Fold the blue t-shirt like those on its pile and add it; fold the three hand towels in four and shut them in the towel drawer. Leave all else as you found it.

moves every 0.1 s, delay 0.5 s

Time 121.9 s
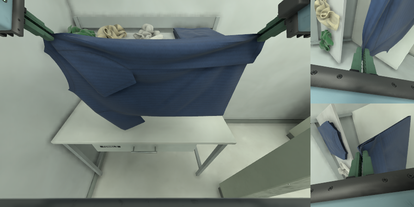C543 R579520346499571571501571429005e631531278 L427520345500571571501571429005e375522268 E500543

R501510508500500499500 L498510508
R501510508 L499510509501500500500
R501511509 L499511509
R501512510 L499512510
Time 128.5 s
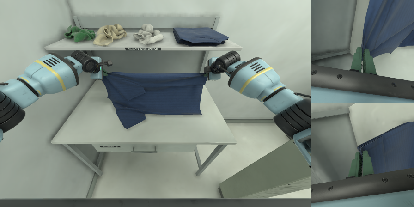C543 R579586412499567574501574433005e606558299 L426586411499567574501574433005e401549297 E500543

R501505494499500500500 L500505494
R500506493 L500506493
R500507492 L500508492
R500508491 L499508491499500500500
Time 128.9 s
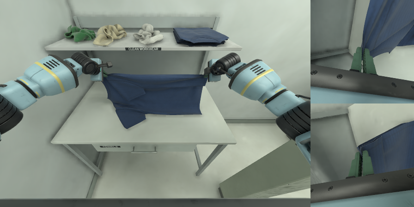C543 R579588410499567574501574433005e608560298 L426588409499567574501574433005e399550296 E500543

R501508491499501500500 L499508491
R501509491 L500509491499500501500
R500510490499500500500 L500510490499500501500
R500510489 L500510489499500500500e493500494
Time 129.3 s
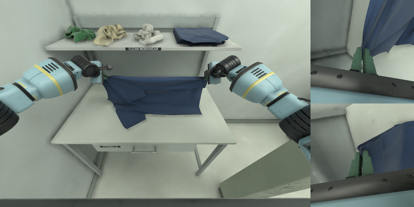C543 R579590408499568573501573432005e609561296 L426590407499568574501574432005e397551295 E500543

R500510488499500500500 L500510488499500500500
R501511488 L499510488499500500500
R500513488499500500500 L499514487498500500500
R500511488499500500500 L500512488
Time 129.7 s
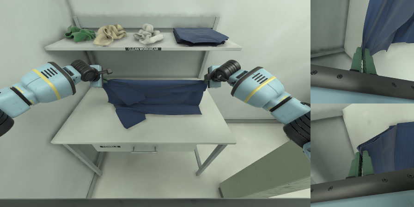C543 R579595403500569572501572431005e613563293 L426595402499569573501573431005e394553292 E500543

R500512487 L500511487499500500500
R500513486499500500500 L500513486498500500500
R501513486498500500500 L499513486
R500513486 L500513486499500501500
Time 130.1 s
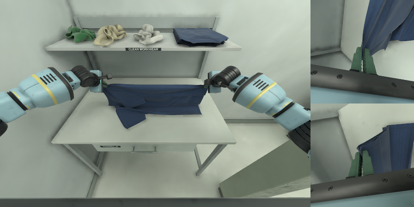C543 R579600398500570571501571430005e617566290 L426600397499570571501571430005e390555290 E500543

R500513485499500500500 L500514485498500500500
R500514485499500500500 L500514485498500500500
R500513485498500500500 L500513485
R500514485 L499514485499500500500
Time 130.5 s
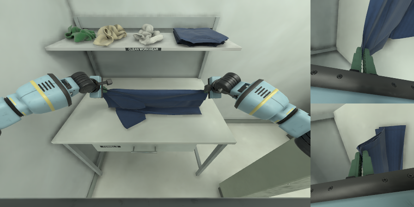C543 R580606392500572570501570428005e620568287 L426605391499571570501570429005e387557287 E500543

R500514485499501501500 L499514485498500500500
R501515484499501501500 L500515485
R501514485498500500500 L500515484498500500500
R500514485 L500514484
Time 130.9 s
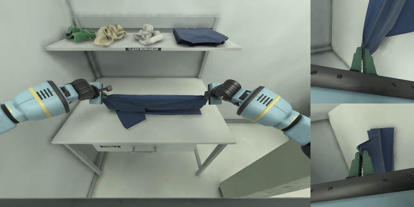C543 R580612385500573568501568427005e623571283 L426612384499573568501568427005e384559283 E500543

R500514485499500500500 L500514485498500501500e495501495
R500514484498500500500e506501493 L500515485
R500514485 L500514485499500500500
R500513485499500500500 L500513485498500500500
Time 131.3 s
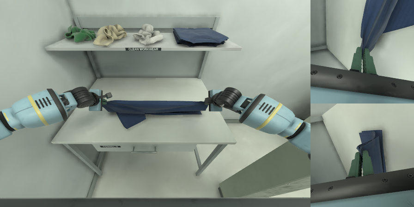C543 R580618379499574567500567426005e626573279 L426618377499575567501567425005e381561280 E500543

R499515484498500500500 L499514485
R500513486498500500500 L500514485498500500500
R501513486 L500513486
R501513486499500500500 L500513486498500500500
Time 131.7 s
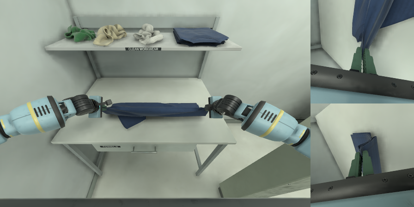C543 R580624372500576565500565424005e629574275 L426624370499576565501565424005e379562277 E500543

R500512486498500500500 L500512487
R500512487 L500512487499500500500
R500512488499500500500 L499512487499500500500
R500511488499500500500 L500511488498500501500
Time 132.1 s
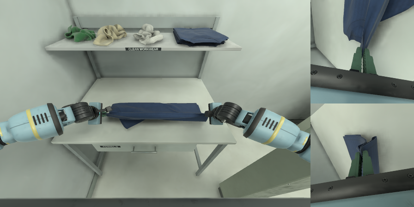C543 R580630365499577563501563423005e631575272 L426630364499578563501563422005e377565274 E500543

R500510488499500500500 L500511488
R500511488498500500500 L500510489499500500500
R500510490 L499510489499500500500
R501509490 L500509490499500500500
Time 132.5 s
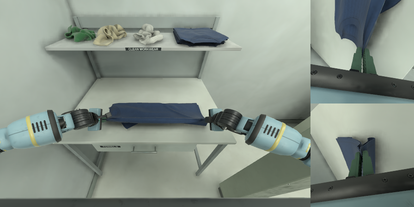C543 R580635360499579562501562421005e632576269 L426635358499579562502562421005e376566272 E500543

R501509490499500500500 L500509491499500500500
R500508491 L500508491
R499507492499500500500 L500508491499500500500
R500507492 L500507492
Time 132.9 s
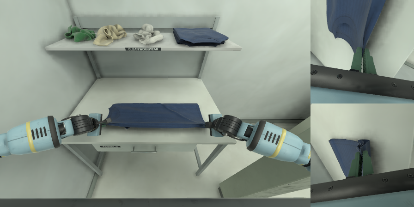C543 R580640354499580560501560420005e633578266 L426640353499580560501560420005e375568270 E500543

R501506493499501500500 L500506493499500500500
R500505494 L500506494
R500505495499500500500 L499505495499500501500
R500505495 L499504496
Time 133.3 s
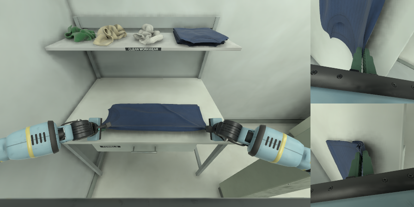C543 R580644350499581559501559419005e634579264 L426644349499581559502559419005e375569268 E500543

R500503496 L500503496499500500500
R500502497 L500502497
hold
hold
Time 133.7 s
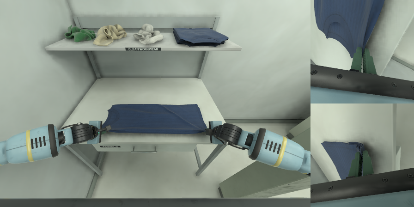C543 R580646347500581558500558419005e634580263 L426646346499581558501558419005e374570267 E500543

hold
hold
hold
hold
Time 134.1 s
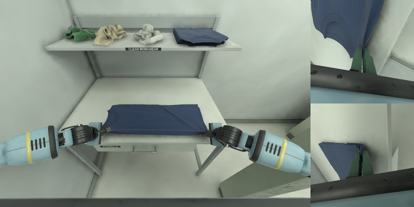C543 R580647346499581558500558419005e634580262 L426647345499582558501558418005e374571267 E500543

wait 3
R500500498 L500501497
R500500496 L500501496
R501500495 L499500495
R501500496499500500523 L500500495500500500523
R500500497
hold
hold
R500501500
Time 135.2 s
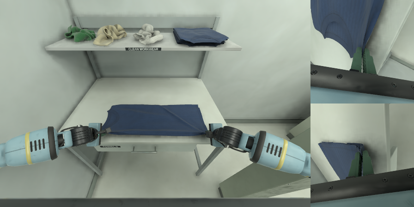C543 R580647345499581558500558419005e635580262 L426647344499582558501558418005e374571266 E500543

hold
hold
hold
hold
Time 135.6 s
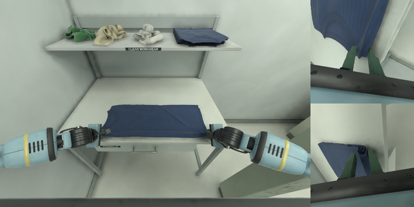C543 R580647344499582557500557418028e635579261 L426648343499582558502558418028e373571265 E500543

R500497498 L500498498
R500495496 L500495495
R500492493 L500492493
R500490491 L500490492e495491497
R500487492 L499487492
R500485494 L500485493
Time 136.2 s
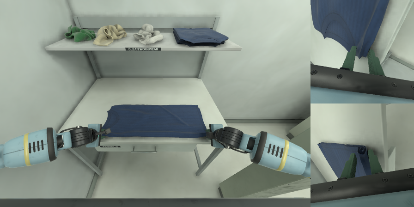C543 R580647344499582557500557418028e635579261 L426647342499582558501558418028e373571265 E500543

R500484495 L500484494
R500483496 L500483496
R500484498 L500484498
R500486499 L500486498
